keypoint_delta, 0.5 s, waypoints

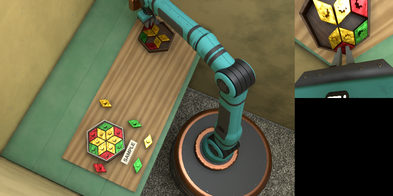R 29 1342 893, 0 100 0, -79 0 -61, 13. Camera 1403, 2 94 34, 100 -2 0

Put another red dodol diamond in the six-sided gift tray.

R499506500514500510487500490
